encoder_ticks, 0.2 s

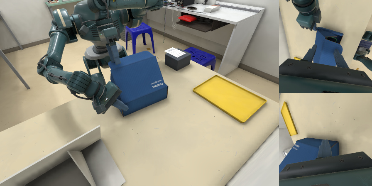R joints 70 25 -52 59 88 -80 23, 629 -116 73, 14 59 -80, 10 -81 -58, 0. L joints 111 -1 -89 74 91 -92 -15, 497 -81 219, 34 0 -94, -94 0 -34, 57. Torso joints 246. Base. Camera 1021 -218 518, -67 30 -68, 46 89 -7
2847,2330,1455,2723,3046,1134,2306,0,3314,2036,1039,2888,3083,1004,1877,57,246,0,0,2048

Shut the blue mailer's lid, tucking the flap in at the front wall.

2835,2334,1454,2742,3043,1143,2315,0,3305,2056,1021,2943,3080,1025,1907,58,247,0,0,2048
